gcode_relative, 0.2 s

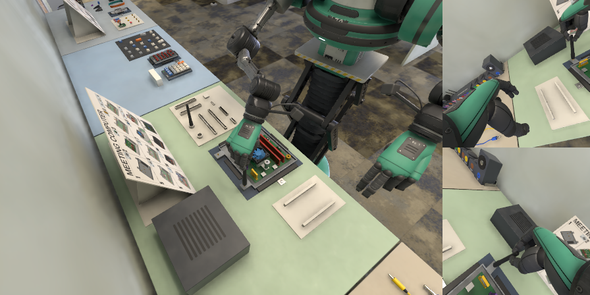R 558 54 139, 8 3 -100, 97 22 8, 0, tips 15 38 124, 17 58 125, 6 45 63, -10 43 56, -22 42 51. L 413 329 212, 0 -1 -100, -100 1 0, 68, tips 15 -5 125, 23 -88 126, 6 -89 126, -10 -40 66, -21 -39 59. Base. Camera 846 295 703, -39 -47 -79, -72 69 -5

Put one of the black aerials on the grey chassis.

T1 G91 G1 X-0.3 Y-0.1 Z-4.3 A0.2 B-0.4 C0.0 S0.2
T2 G91 G1 X0.0 Y0.0 Z0.0 A0.0 B0.0 C0.0 S68.3
